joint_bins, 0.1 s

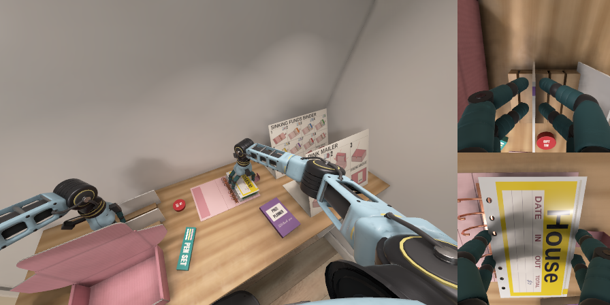R joints 59 31 -73 57 -112 77 -70, 566 -249 842, -1 0 -100, 10 -100 0, 100, tips 19 -58 132, 19 58 132, -19 58 133, -19 -59 133. L joints 82 57 -104 97 -97 70 52, 475 281 909, 0 0 -100, 99 17 0, 12, tips 18 14 131, 19 -14 131, -19 -14 130, -19 15 131. Torso joints 779. Base. Camera 133 -27 1485, 69 -24 -68, -33 -94 0

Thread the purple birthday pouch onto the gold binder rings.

127 128 128 127 128 127 128 194 128 128 128 128 128 128 128 128 128 128 128 128 128 128 128 128 128 128 128 8 128 128 128 128 128 128 128 128 128 128 128 128 128 128 128 128
